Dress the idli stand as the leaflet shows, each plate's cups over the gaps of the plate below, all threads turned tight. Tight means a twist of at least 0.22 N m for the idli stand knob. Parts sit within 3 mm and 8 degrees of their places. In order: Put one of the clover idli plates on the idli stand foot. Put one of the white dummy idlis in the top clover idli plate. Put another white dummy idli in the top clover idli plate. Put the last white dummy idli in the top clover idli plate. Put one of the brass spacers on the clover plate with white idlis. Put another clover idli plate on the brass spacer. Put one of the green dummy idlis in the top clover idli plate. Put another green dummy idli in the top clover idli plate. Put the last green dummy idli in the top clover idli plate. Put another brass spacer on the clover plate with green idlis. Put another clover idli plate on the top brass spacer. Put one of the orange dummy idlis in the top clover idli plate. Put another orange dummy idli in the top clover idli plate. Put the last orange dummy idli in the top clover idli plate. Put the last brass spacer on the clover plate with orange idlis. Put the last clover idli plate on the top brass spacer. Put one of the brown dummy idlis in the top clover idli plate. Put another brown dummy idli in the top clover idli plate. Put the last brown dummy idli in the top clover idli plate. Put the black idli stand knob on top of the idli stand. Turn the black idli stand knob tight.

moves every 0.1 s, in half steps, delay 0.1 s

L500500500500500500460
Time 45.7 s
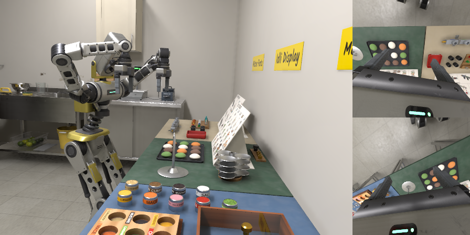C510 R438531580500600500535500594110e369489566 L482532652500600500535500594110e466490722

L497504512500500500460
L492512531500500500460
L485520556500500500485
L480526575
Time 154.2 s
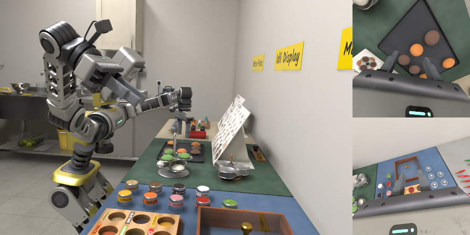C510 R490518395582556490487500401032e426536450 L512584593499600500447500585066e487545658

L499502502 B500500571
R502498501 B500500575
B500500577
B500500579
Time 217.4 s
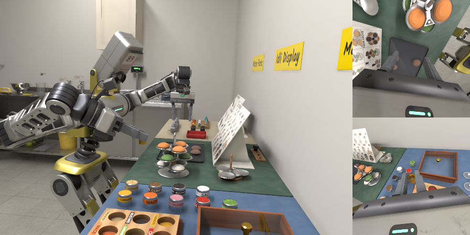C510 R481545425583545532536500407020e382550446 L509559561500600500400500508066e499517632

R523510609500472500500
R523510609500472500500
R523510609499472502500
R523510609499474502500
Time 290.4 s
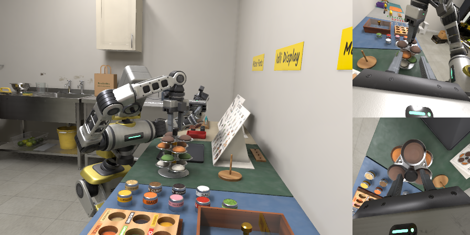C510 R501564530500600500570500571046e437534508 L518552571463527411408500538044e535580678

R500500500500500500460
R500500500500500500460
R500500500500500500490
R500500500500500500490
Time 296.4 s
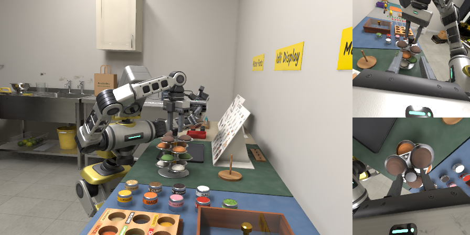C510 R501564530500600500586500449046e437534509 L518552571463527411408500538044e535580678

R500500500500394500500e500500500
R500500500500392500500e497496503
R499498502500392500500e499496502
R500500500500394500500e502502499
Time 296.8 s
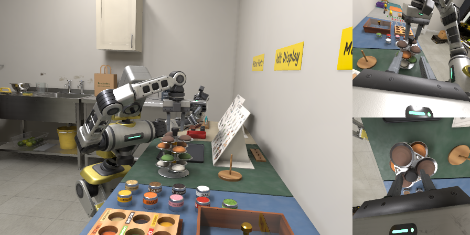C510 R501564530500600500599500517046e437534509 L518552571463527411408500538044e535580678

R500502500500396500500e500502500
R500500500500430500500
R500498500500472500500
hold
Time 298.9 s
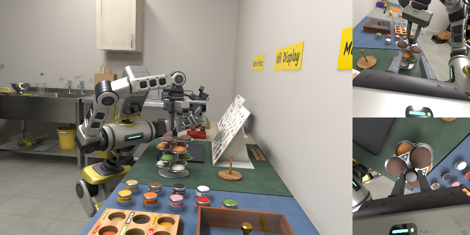C510 R501564530500600500553500415033e432525518 L518552571463527411408500538044e535580678

R500502500500606500500e492482531
R500502500500606500500
R502502501500606500500e497490518
R502502501500606500500e501498502
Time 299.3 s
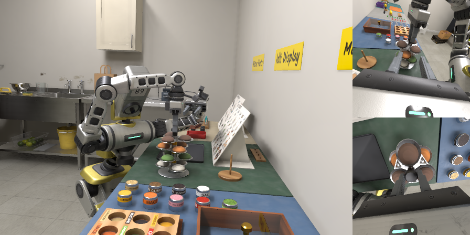C510 R501564530500600500476500403033e430521524 L518552571463527411408500538044e535580678

R502502501500606500500e501500498
R500502500500606500500e500500500
R500502500500608500500e501502498
R500502500500608500500e501502496
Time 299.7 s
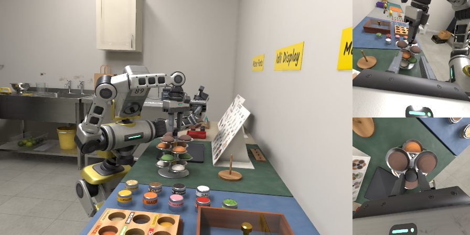C510 R501564530500600500419500442033e430521524 L518552571463527411408500538044e535580678

R500502500500606500500e501500498
R500502500500606500500e500500500
R500502500500606500500e501500498
R500502500500606500500e499498502
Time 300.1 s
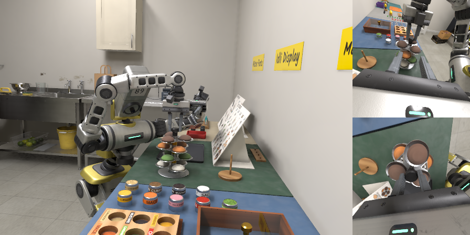C510 R501564530500600500402500518033e431521524 L518552571463527411408500538044e535580678

R500502500500608500500e498498506
R500502500500608500500
R500502500500604500500
R500502500500570500500
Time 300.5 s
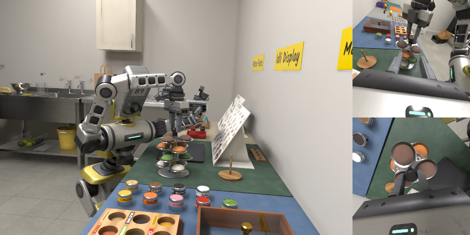C510 R501564530500600500445500584033e430521525 L518552571463528411408500538044e535580678

R500502500500528500500
hold
hold
R500502500500498500513
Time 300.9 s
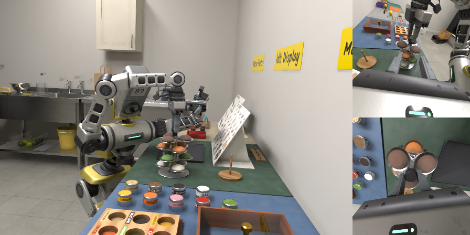C510 R501565530500600500475500597033e430520528 L518552571463527411408500538044e535580678

hold
hold
hold
R500500500500484500500
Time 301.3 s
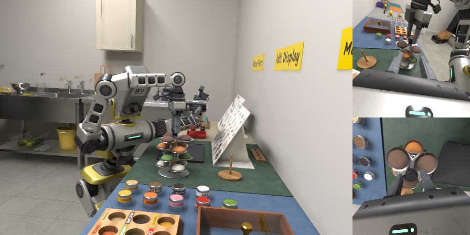C510 R501565530500600500474500597046e430520528 L518552571463527411408500538044e535580678

R500500500500442500500
R501500498500408500500
R501500498500396500500
R500500500500394500500
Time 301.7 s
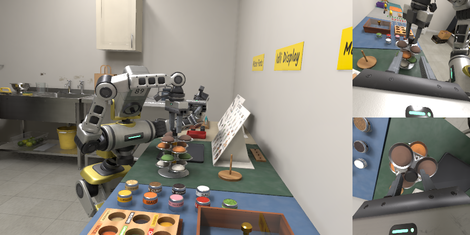C510 R501565530500600500439500580046e431521524 L518552571463527411408500538044e535580678

R500500500500392500500e505514474
R500500500500394500500
R500500500500394500500
R500500500500394500500
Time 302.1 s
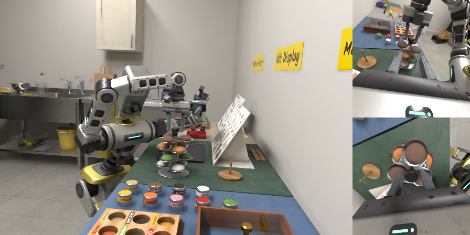C510 R501565530500600500400500501046e432526516 L518552571463527411408500538044e535580678

R500500500500394500500
R500500500500394500500
R500500500500394500500e508516484
R500500500500394500500
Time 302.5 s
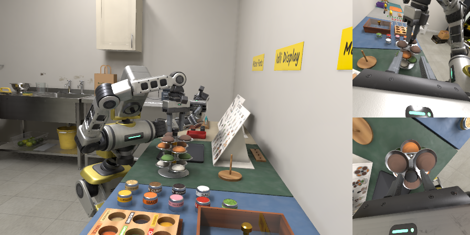C510 R501565530500600500430500429046e435530512 L518552571463527411408500538044e535580678

R499500502500392500500
R500500500500392500500
R500500500500394500500e509514490
R500500500500394500500e502504499
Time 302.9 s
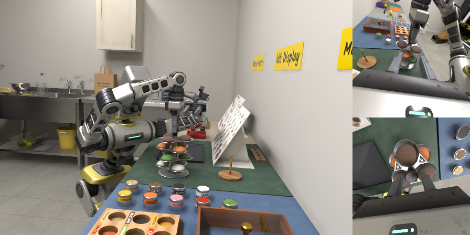C510 R501565530500600500493500400046e437533509 L518552571463527411408500538044e535580678

R500500500500394500500e502502499
R500500500500394500500e502500501
R500500500500394500500e499498502
R500500500500394500500e500500500
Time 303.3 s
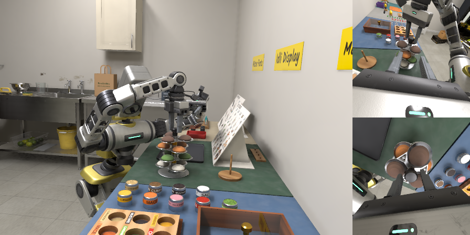C510 R501565530500600500574500433046e437534508 L518552571463527411408500538044e535580678

R500500500500392500500e502500499
R500500500500392500500e502502499
R500500500500394500500e499498502
R500500500500394500500e502500501
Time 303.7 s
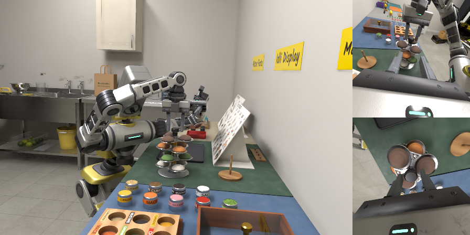C510 R501565530500600500600500497046e437534508 L518552571463527411408500538044e535580678

R500498500500394500500e502498501
R500500500500410500500
R500500500500450500500
Re499498502
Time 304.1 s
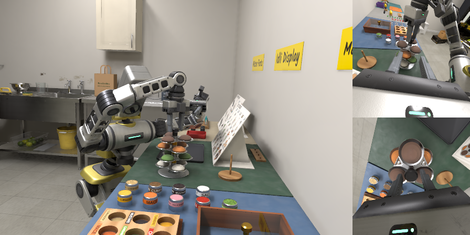C510 R501565530500600500572500569046e438535507 L518552571463527411408500538044e535580678

hold
hold
R500500500500500500460
R500500500500500500460
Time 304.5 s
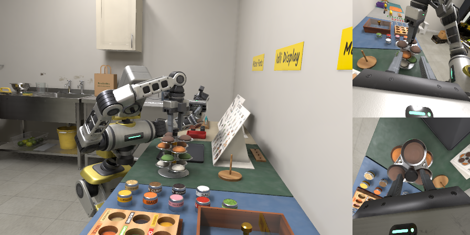C510 R502564530500600500570500571045e437534508 L518552571463527411408500538044e535580678

R499500502500500500467
hold
R500500500500518500500
R500500500500560500500
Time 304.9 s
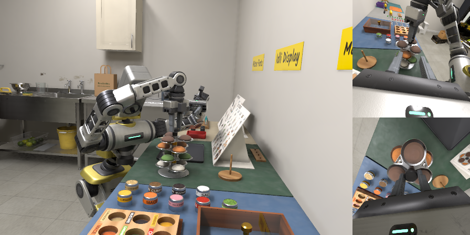C510 R502564530500600500571500570033e437534508 L518552571463527411408500538044e535580678

R499502502500594500500
R499502502500606500500e487478517
R499502502500608500500
R499504502500608500500
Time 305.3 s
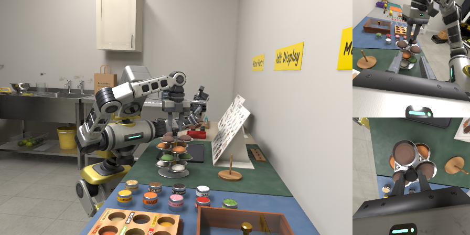C510 R501565530500600500598500519033e435531510 L518552571463528411408500538044e535580678

R501504502500608500500e490480522
R501504502500608500500
R502504501500608500500
R502506501500608500500e491480527
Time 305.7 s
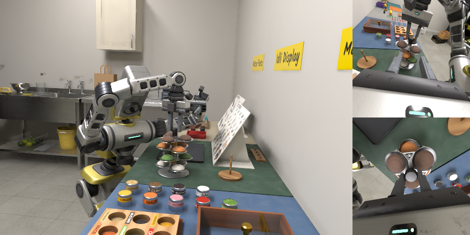C510 R501565530500600500581500441033e433527515 L518552571463528411408500538044e535580678

R502506501500608500500
R502506501500608500500
R502506501500608500500e494484530
R502508501500608500500e497490520
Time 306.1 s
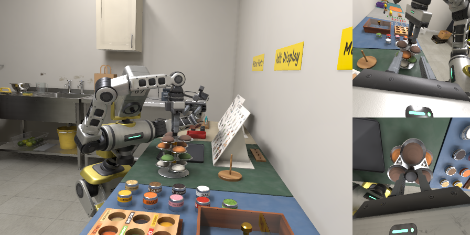C510 R501565530500600500512500401033e431523520 L518552571463527411408500538044e535580678

R502508499500608500500e498498506
R502508499500608500500e500500500
R502508499500608500500e501500498
R502510499500608500500e499502496
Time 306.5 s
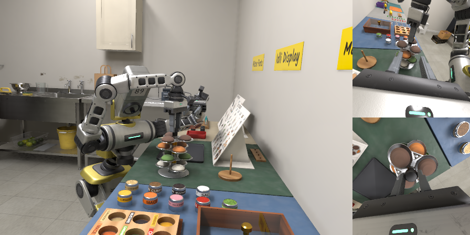C510 R501565530500600500436500423033e430522523 L518552572463527411408500538044e535580678

R502510499500604500500e499502496
R502510499500588500500e499502496
R501510498500574500500e497498503
R501510498500570500500e498500499
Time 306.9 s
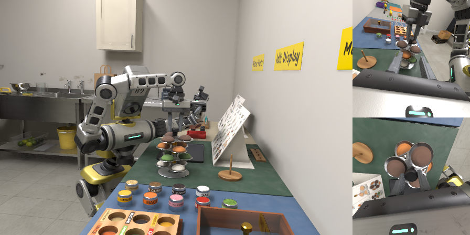C510 R501565530500600500401500487033e431522523 L518552572463527411408500538044e535580678

R501510498500570500500e498500499
R501510498500570500500e499502496
R501510498500560500500e499502496
R501510498500534500500
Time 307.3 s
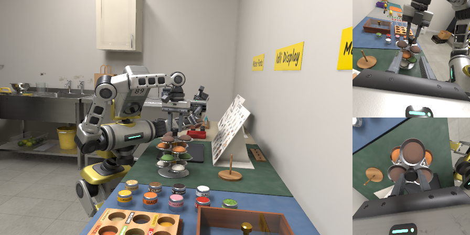C510 R501565530500600500410500543033e430521523 L518552572463527411408500538044e535580678

hold
hold
R501510498499502502540
R501510498499502502540
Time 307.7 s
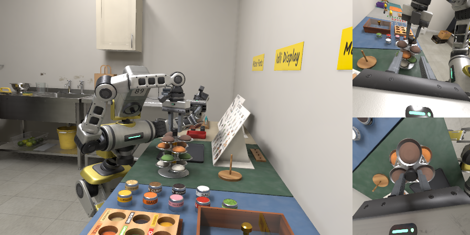C510 R501565530501600500414500550033e430521524 L518552572463527411408500538044e535580678

R501504498500502500530
hold
hold
hold
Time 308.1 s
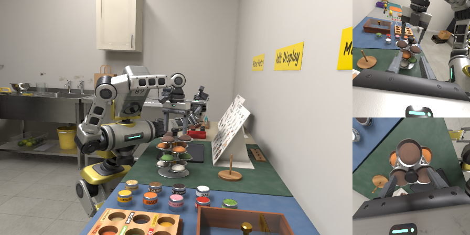C510 R501566530500600500414500551080e431522523 L518552571463527411408500538044e535580678

R500498500
R500484500
R498466499
R492446490
R485434478
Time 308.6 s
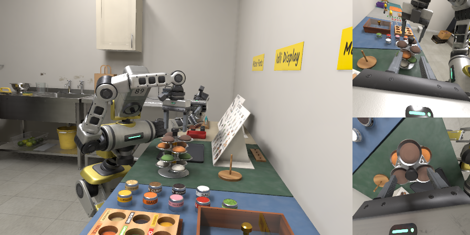C510 R501562529500600500414500551080e431521524 L518552571463527411408500538044e535580678

R475440460
R468456450
R469472453
R478482465
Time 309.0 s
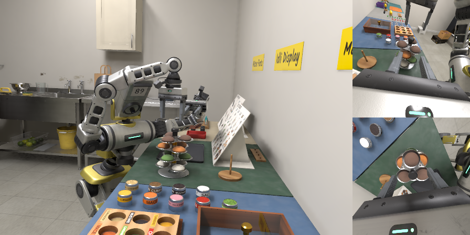C510 R496550522500600500414500551080e429521523 L518552571463527411408500538044e535580678

R490490483
hold
R500500500
hold
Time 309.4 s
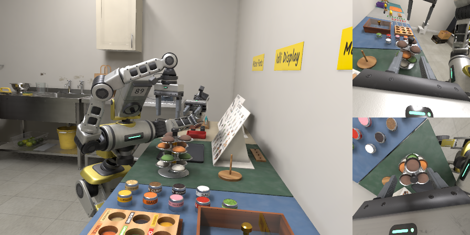C510 R493547517500600500414500551080e427521521 L518552571463527411408500538044e535580678

hold
hold
hold
hold
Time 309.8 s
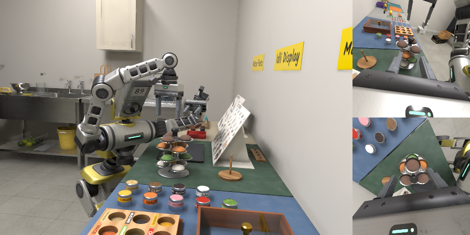C510 R493547517500600500414500551080e428521521 L518552571463527411408500538044e535580678

hold
hold
hold
hold
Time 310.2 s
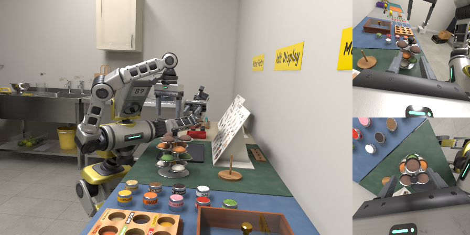C510 R493547517500600500414500551080e428521521 L518552571463527411408500538044e535580678

done
